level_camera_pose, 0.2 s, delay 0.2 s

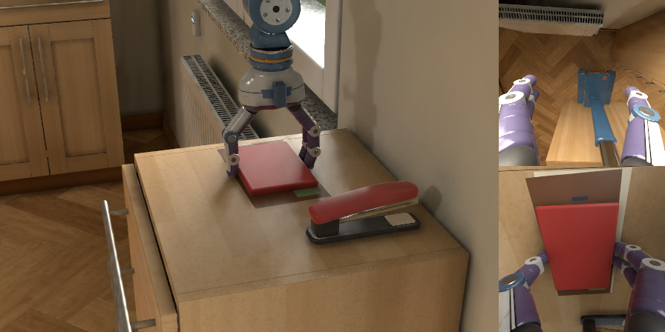R 27 476 984, 1 100 0, 96 -1 28, 96, tips 0 -60 145, 12 53 147, -12 53 147. L -200 258 1488, 0 100 0, 26 0 -97, 126, tips 0 75 145, 12 -74 147, -12 -74 147. Camera 1434, -1 44 90, 100 1 0
R507619496501600500596499528096t500500500i500500500m500500500 L450564622500600500526500403126t500500500i500500500m500500500

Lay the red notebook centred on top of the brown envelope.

R507619496501600500596499528100t500497500i500504500m500504500
